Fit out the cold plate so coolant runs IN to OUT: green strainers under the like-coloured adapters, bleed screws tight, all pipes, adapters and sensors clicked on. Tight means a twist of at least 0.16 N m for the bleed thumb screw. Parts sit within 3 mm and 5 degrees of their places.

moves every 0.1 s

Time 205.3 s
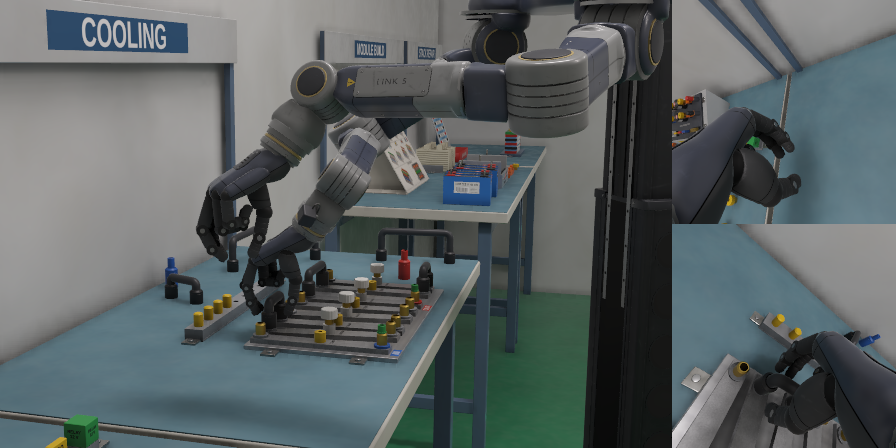C511 R474604605499600501404499527038t515520625i524573626m506573626r490540570l479539559e512543674 L467569545500600500597500524026t515474624i524433626m507432626r491460565l478462559e562516511

R503486516r500500499
R501493509r500500497
hold
Rr500500498
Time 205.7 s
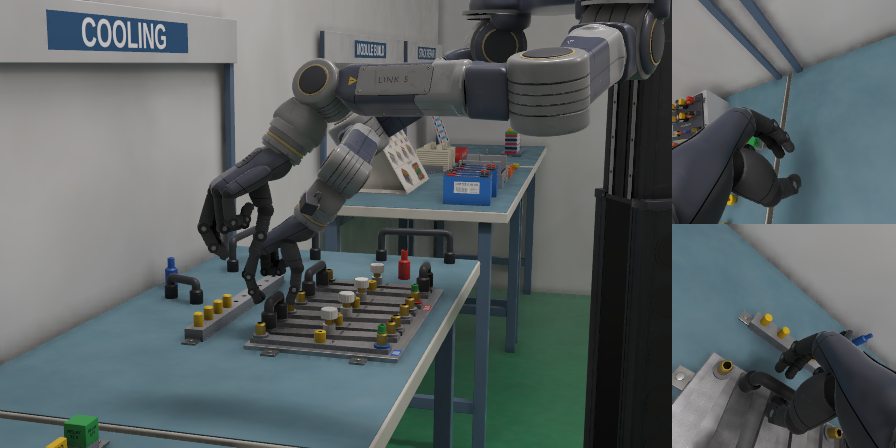C511 R475602608500600500404500527038t515520625i524573626m506573626r490540567l479539559e511542679 L468569545500600500597500524026t515474624i524433626m507432626r491460565l478462559e562516511

hold
R501499501t500505500i500494500m501495500
Rt500506500
Ri500493500m500494500
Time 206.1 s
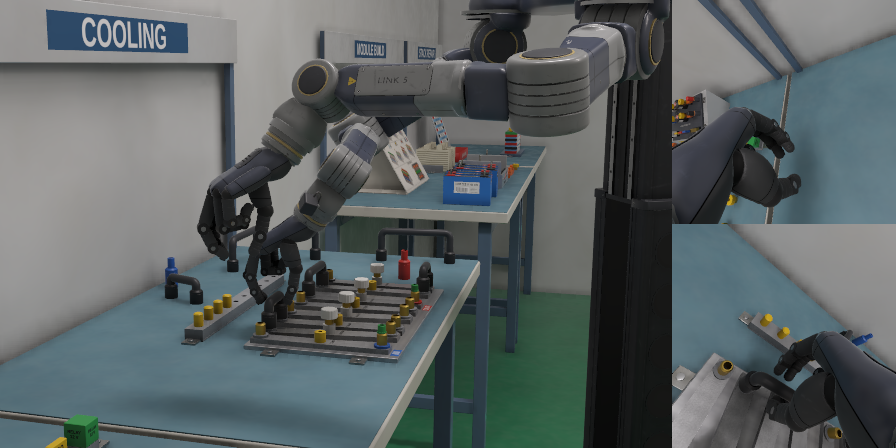C511 R475602608500600500404500527028t515525625i524568626m507569626r490540566l479539559e511542679 L468569545500600500597500524026t515474624i524433626m507432626r491460565l478462559e562516511

Rt500505500i500493500m500494500
Rt500505500i500493500m500494500
Rt500505500i500493500m500494500
Rt500505500i499493500m500494500
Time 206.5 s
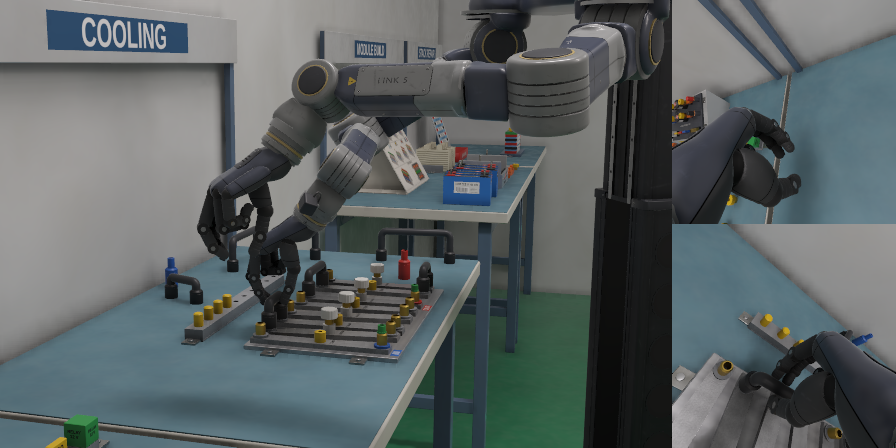C511 R475602608500600500404500527015t515530625i524560626m506562626r490540566l479539559e511542679 L468569545500600500597500524026t515474624i524433626m507432626r491460565l478462559e562516511

Rt500505500m500494500
Rt499500500i499498499m500494500
R502500501t500506498i499494498m500497498
Rt501511496i499492497m499496497r500500497l500500498
Rt501516495i499490497m499494496
